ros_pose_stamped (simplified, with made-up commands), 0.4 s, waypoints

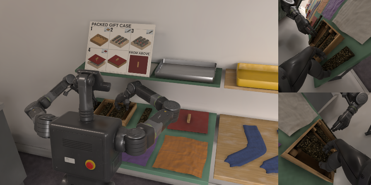R 585 48 820, 25 0 -97, 0 100 0, 36, tips 14 21 124, 23 71 125, 7 72 125, -10 42 58, -22 41 52. L 591 296 811, 24 0 -97, 0 100 0, 46, tips 16 -16 125, 24 -77 126, 7 -77 126, -10 -40 66, -21 -39 60. Base. Camera -766 -547 1788, 82 29 -50, 31 -95 -5
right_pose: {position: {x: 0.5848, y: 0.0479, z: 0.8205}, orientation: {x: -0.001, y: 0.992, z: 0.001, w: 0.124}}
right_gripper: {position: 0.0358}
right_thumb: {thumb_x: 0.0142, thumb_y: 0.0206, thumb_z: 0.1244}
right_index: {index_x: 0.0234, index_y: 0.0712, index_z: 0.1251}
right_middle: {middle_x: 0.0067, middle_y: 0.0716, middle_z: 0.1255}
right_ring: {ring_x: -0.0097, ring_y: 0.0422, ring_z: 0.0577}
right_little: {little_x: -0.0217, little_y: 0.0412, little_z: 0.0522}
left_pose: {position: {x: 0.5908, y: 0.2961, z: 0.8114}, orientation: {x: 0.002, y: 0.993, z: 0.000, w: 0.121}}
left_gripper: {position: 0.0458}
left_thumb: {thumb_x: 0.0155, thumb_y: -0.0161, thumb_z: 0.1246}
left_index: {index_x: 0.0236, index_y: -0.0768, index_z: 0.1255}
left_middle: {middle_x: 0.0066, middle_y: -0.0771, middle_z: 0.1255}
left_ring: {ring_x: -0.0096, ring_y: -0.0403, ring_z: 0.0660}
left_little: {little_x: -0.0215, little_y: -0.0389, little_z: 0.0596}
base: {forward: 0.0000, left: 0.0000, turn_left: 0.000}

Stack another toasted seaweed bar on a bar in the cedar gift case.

right_pose: {position: {x: 0.5854, y: 0.0474, z: 0.8151}, orientation: {x: -0.001, y: 0.992, z: 0.000, w: 0.124}}
right_gripper: {position: 0.0212}
right_thumb: {thumb_x: 0.0141, thumb_y: 0.0287, thumb_z: 0.1233}
right_index: {index_x: 0.0238, index_y: 0.0677, index_z: 0.1247}
right_middle: {middle_x: 0.0062, middle_y: 0.0678, middle_z: 0.1246}
right_ring: {ring_x: -0.0098, ring_y: 0.0417, ring_z: 0.0583}
right_little: {little_x: -0.0212, little_y: 0.0407, little_z: 0.0523}
left_pose: {position: {x: 0.5906, y: 0.2953, z: 0.8065}, orientation: {x: 0.007, y: 0.993, z: -0.001, w: 0.121}}
left_gripper: {position: 0.0497}
left_thumb: {thumb_x: 0.0146, thumb_y: -0.0141, thumb_z: 0.1246}
left_index: {index_x: 0.0236, index_y: -0.0788, index_z: 0.1255}
left_middle: {middle_x: 0.0066, middle_y: -0.0791, middle_z: 0.1255}
left_ring: {ring_x: -0.0096, ring_y: -0.0408, ring_z: 0.0654}
left_little: {little_x: -0.0213, little_y: -0.0390, little_z: 0.0597}
